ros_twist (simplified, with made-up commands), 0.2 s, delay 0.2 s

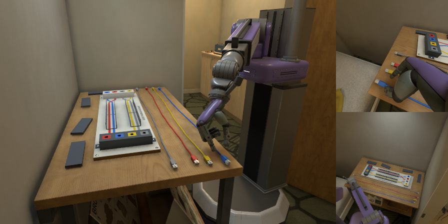R 540 447 31, -14 53 -83, 95 -16 -27, 10, tips 15 27 122, 15 68 123, 6 36 86, -9 32 78, -18 32 70. Base. Camera 912 916 349, -38 -86 -35, -91 41 0

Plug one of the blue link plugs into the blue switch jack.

twist: {linear: {x: -0.012, y: -0.005, z: -0.007}, angular: {x: -0.06, y: -0.42, z: 0.02}}
gripper: {position: 0.009}
thumb: {thumb_x: 0.000, thumb_y: 0.000, thumb_z: 0.000}
index: {index_x: 0.000, index_y: 0.000, index_z: 0.000}
middle: {middle_x: 0.000, middle_y: 0.000, middle_z: 0.000}
ring: {ring_x: 0.000, ring_y: 0.000, ring_z: 0.000}
little: {little_x: 0.000, little_y: 0.000, little_z: 0.000}
cmd_vel: {linear: {x: 0.000, y: 0.000}, angular: {z: 0.00}}
